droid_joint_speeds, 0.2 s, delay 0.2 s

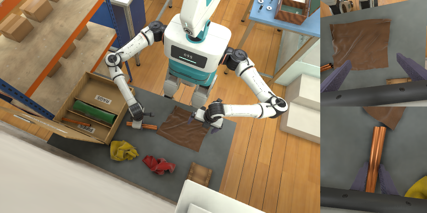R joints 86 27 -98 82 -92 80 -52, 518 -129 816, 0 0 -100, 95 30 0, 29. L joints 91 54 -78 114 -82 97 -116, 412 214 963, 0 -9 -100, -7 99 -9, 128. Torso joints 327. Base. Camera 798 172 1983, -36 -20 -91, -44 90 -2

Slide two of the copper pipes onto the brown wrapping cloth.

[0.09, 0.02, 0.05, 0.03, 0.07, 0.10, 0.00, 0.80, 0.00, 0.00, 0.00, 0.00, 0.00, 0.00, 0.00, 0.00, 0.000, 0.000, 0.000, 0.00]
